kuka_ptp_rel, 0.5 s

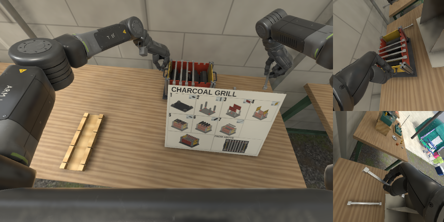R joints 90 37 -108 52 73 -100 131, 545 -456 991, 0 0 -100, -44 -90 0, 4, tips 16 35 125, 25 54 125, 7 53 126, -10 43 56, -22 42 51. L joints 84 14 -98 48 -60 51 130, 607 23 968, 0 0 -100, -31 95 -1, 0, tips 14 -40 124, 23 -48 125, 6 -50 125, -10 -41 61, -22 -40 55. Torso joints 380. Base. Head 0 58. Camera 63 -1 1457, 53 0 -85, 0 -100 0

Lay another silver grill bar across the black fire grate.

R: PTP_REL {A1 -0.02, A2 -0.10, A3 0.00, A4 -0.12, A5 0.00, A6 -0.01, A7 -0.03}
R: GRIP(0.0)
R: SET_middle({middle_x -0.3, middle_y -1.5, middle_z -0.3})
L: PTP_REL {A1 -0.04, A2 -0.03, A3 0.05, A4 -0.14, A5 0.05, A6 0.06, A7 -0.12}
SET_base({forward -22.2, left -70.1, turn_left 16.74})
